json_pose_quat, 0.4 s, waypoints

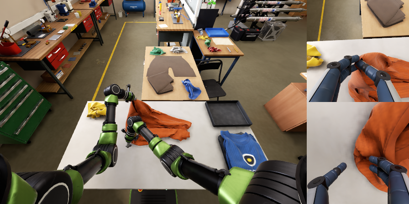R 433 159 52, 6 0 -100, 86 -50 5, 53, tips 0 -36 146, 12 34 147, -12 34 146. L 689 173 256, 50 0 -87, -12 -99 -7, 0, tips 0 4 145, 12 -5 147, -12 -4 146. Base. Head 0 52. Camera 110 2 956, 62 0 -79, 0 -100 0
{"right": {"position": [0.433, 0.159, 0.052], "rotation": [0.016, 0.866, 0.499, 0.027], "gripper": 0.053, "thumb": [0.000, -0.036, 0.146], "index": [0.012, 0.034, 0.147], "middle": [-0.012, 0.034, 0.146]}, "left": {"position": [0.689, 0.173, 0.256], "rotation": [0.018, -0.963, 0.067, -0.259], "gripper": 0.000, "thumb": [0.000, 0.004, 0.145], "index": [0.012, -0.005, 0.147], "middle": [-0.012, -0.004, 0.146]}, "base": [0.000, 0.000, 0.000], "head": [0.001, 0.902]}

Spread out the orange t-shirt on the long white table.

{"right": {"position": [0.426, 0.162, 0.025], "rotation": [0.010, 0.850, 0.527, 0.021], "index": [0.012, 0.034, 0.146]}, "left": {"thumb": [0.000, -0.027, 0.124], "index": [0.012, 0.021, 0.132], "middle": [-0.012, 0.019, 0.132]}, "head": [0.000, 0.903]}
